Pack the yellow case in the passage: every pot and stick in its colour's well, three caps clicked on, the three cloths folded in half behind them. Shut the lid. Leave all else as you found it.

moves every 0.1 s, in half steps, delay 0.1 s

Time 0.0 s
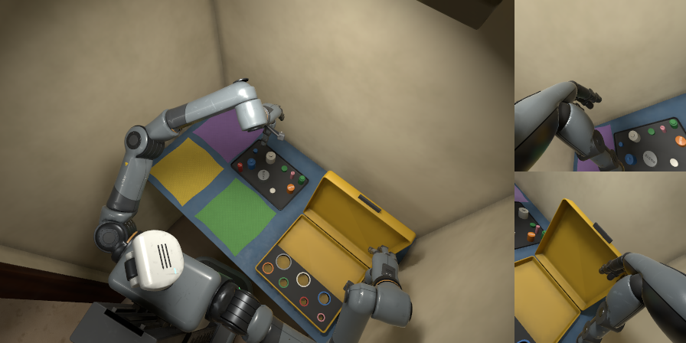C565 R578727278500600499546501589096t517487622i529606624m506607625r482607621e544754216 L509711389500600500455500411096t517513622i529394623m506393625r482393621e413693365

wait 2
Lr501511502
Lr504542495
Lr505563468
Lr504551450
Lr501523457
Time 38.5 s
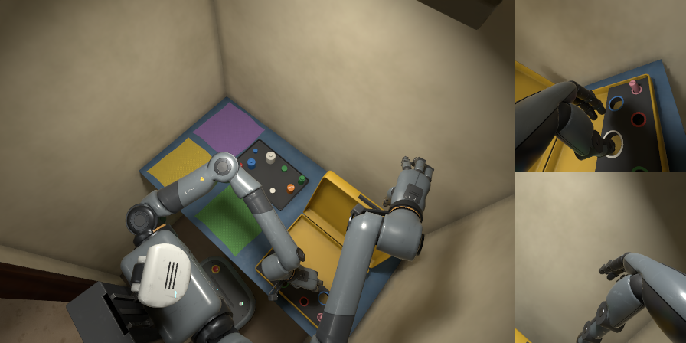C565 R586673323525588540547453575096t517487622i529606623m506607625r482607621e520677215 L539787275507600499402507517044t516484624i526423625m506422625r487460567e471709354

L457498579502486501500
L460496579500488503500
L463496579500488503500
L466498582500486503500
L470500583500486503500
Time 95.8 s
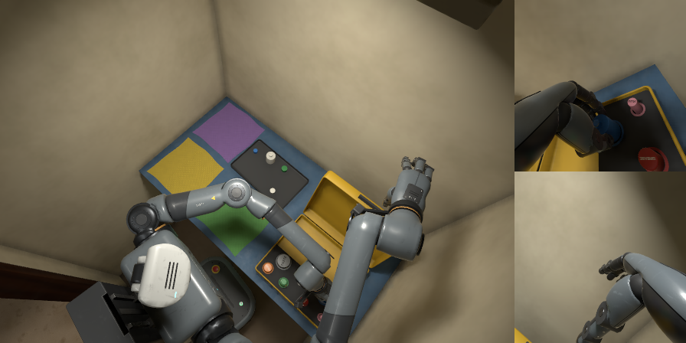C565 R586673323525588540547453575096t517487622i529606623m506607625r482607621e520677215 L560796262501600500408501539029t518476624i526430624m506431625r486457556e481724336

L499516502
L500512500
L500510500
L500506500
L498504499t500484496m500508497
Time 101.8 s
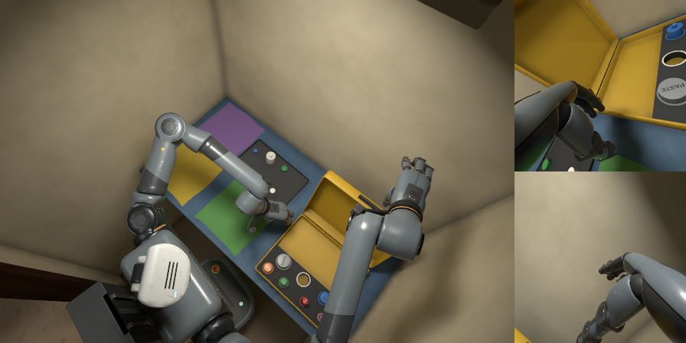C565 R586673323525588540547453575096t517487622i529606623m506607625r482607621e520677215 L516786334501600500400501492055t517489624i527417625m506417625r487460567e427702383

L482502590502480501500
L486502592500480500500
L492502591500480500500
L495504591500480500500
L497504591502480501500
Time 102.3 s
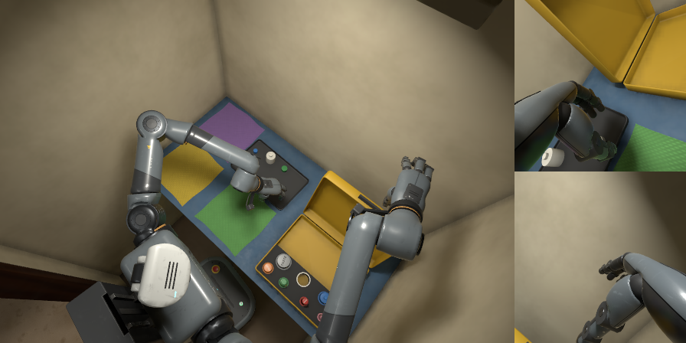C565 R586673323525588540547453575096t517487622i529606623m506607625r482607621e520677215 L512786359501600500403501474055t517489624i527417625m506417625r487460567e413703386

L500504594502480501500
L503504593500480500500e492502501
L503506591500480500500
L505504592500480500500
L503506591500480500500
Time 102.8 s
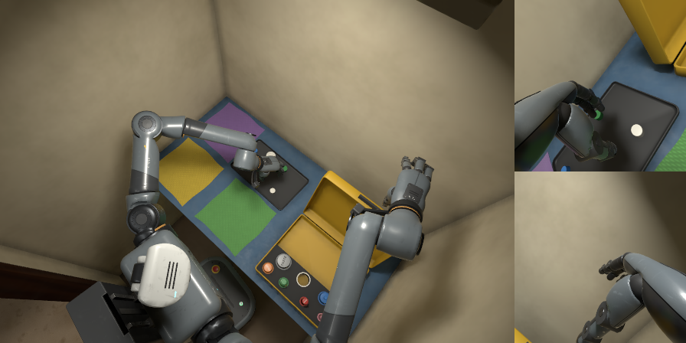C565 R586673323525588540547453575096t517487622i529606623m506607625r482607621e520677215 L512787384500600500410500457055t517489624i527417625m506417625r487460567e408705386

L504504589500480500500
L502504582500482500500
L502502571501484498500
L501502557501488498500
L503500540501492498500
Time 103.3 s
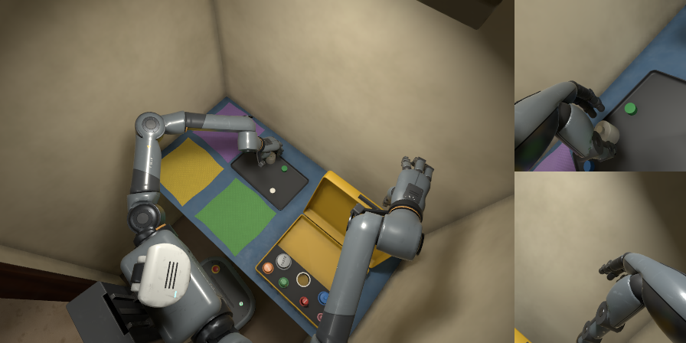C565 R586673323525588540547453575096t517487622i529606623m506607625r482607621e520677215 L512789408500600499419500441055t517489624i527417625m506417625r487460567e410709388

L502500525502494501500
L501502511
hold
L500500500
hold
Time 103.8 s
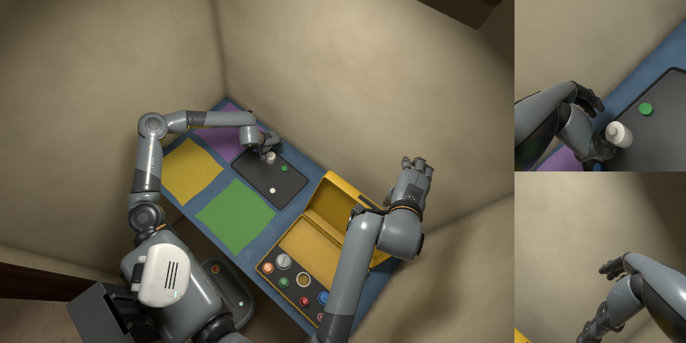C565 R586673323525588540547453575096t517487622i529606623m506607625r482607621e520677215 L513789413499600500421500438055t517489624i527417625m506417625r487460567e411709388

hold
L500504500
L500510497
L500520497
L500526497
L501530498
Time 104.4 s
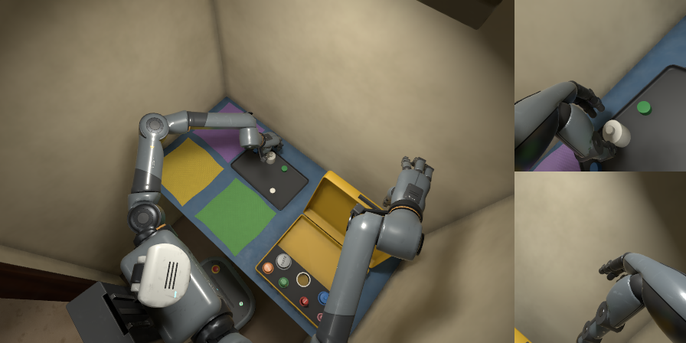C565 R586673323525588540547453575096t517487622i529606623m506607625r482607621e520677215 L513792412499600500421500438055t517489624i527417625m506417625r487460567e412710388

L501532498
L498532499
L499528502e510504501
L500520500
L501512498
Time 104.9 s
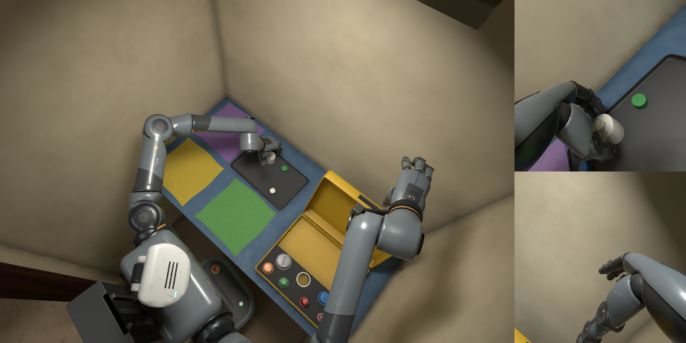C565 R586673323525588540547453575096t517487622i529606623m506607625r482607621e520677215 L513800412499600500421500438055t517489624i527417625m506417625r487460567e414713388

hold
L500502500
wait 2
Lt500496500i500503500m500503500
Lt500494500i500505500m500505500
Lm500505500
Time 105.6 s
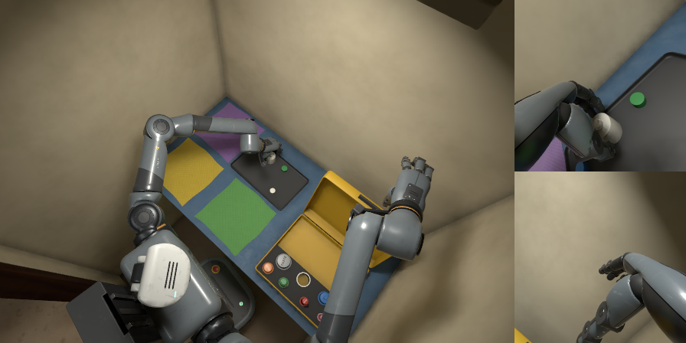C565 R586673323525588540547453575096t517487622i529606623m506607625r482607621e520677215 L513801412500600500421500438054t517488624i527418625m506418625r487460567e415713388

Lt500496500i500505500m500505500
Lt500496500i500505500m500506500
Lt500496500i500505500m500506500
Lt500496500i500505500m500506500
Lt500500499i500505500m500500499
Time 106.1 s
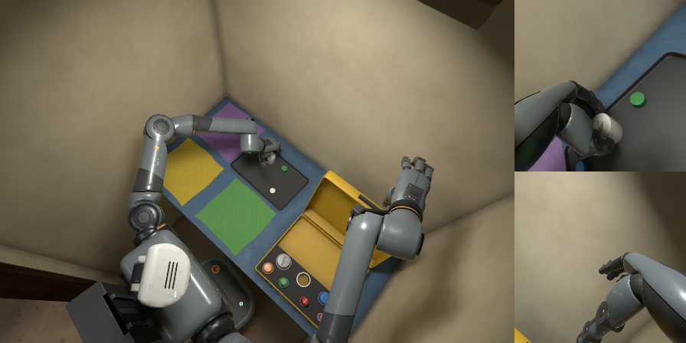C565 R586673323525588540547453575096t517487622i529606623m506607625r482607621e520677215 L513801412500600500421500438039t517482624i526426625m506426625r487460567e415713389

Lt500497499i500501500m500502499
Lt501490498i500503499m500505498r500500498
Lt501486498i500504499m500506499r500500497
hold
Li500505499r500500497
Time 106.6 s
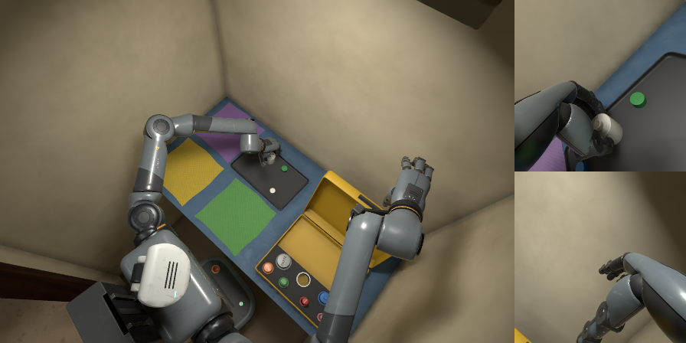C565 R586673323525588540547453575096t517487622i529606623m506607625r482607621e520677215 L513801412499600500421500438036t517480623i526427625m506428625r487460564e415713389

L500498500t501489498m500506498r500500497
L500490500r500500497
L500480500
L498466499r500500497
L500452497
